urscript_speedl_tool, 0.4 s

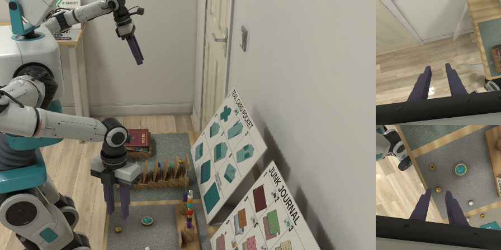R -177 795 940, 0 100 1, 91 1 -42, 36. L -190 635 1742, 35 94 0, 2 0 -100, 36. Base. Camera 865, 1 48 88, 100 -2 0

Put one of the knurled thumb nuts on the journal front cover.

speedl(in_tool([-0.011, -0.003, 0.013, -0.03, -0.02, 0.00]), a=5) # right
rq_move(184) # right
speedl(in_tool([0.000, 0.000, 0.001, 0.00, 0.00, 0.00]), a=5) # left
rq_move(183) # left
set_base([0.000, 0.000, 0.000])
